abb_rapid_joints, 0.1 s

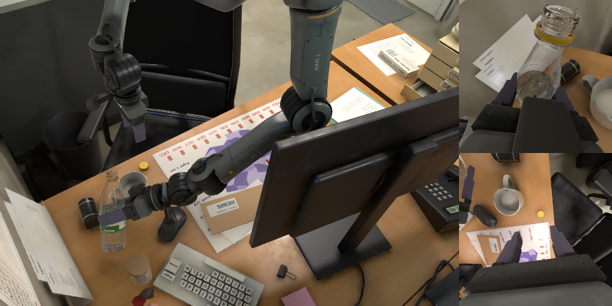R joints -26 16 -29 121 -38 -90 -87, 181 -97 947, 0 0 -100, -38 -92 0, 58. L joints -3 16 -45 71 -6 10 -33, 393 -18 865, 61 -70 -38, -74 -32 -59, 66. Torso joints 650. Base. Camera 676 448 1765, -55 -27 -79, -52 85 7
T_ROB_R: MoveAbsJ [-26.4,16.0,-29.2,120.8,-37.5,-90.2,-86.9], vmax, fine, tool0;
T_ROB_R: g_MoveTo 58.1;
T_ROB_L: MoveAbsJ [-2.6,15.8,-45.0,71.1,-5.7,10.4,-33.1], vmax, fine, tool0;
T_ROB_L: g_MoveTo 65.8;
Set_torso [650.4];
Set_base [0.0,0.0,0.0];

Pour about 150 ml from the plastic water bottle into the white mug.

T_ROB_L: MoveAbsJ [-3.9,13.2,-41.7,70.7,-4.9,9.8,-28.1], vmax, fine, tool0;
T_ROB_L: g_MoveTo 56.2;
Set_base [-0.2,0.2,0.0];
